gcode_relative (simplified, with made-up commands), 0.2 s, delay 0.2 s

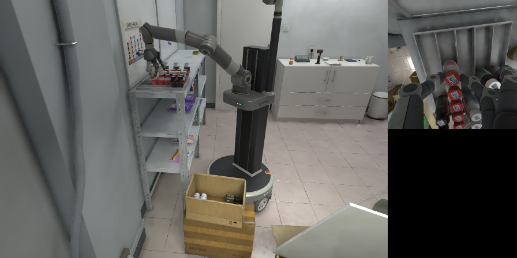R 579 -331 1184, -9 -6 -99, -81 -58 11, 31, tips 0 -29 176, 30 111 168, 0 26 178, -30 111 168. Base. Camera 1325 1140 1577, -53 -72 -46, -80 60 -3

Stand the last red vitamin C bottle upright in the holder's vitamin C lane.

G91 G1 X-1.4 Y1.4 Z-2.3 A-0.1 B-0.1 C-3.7 S16.4
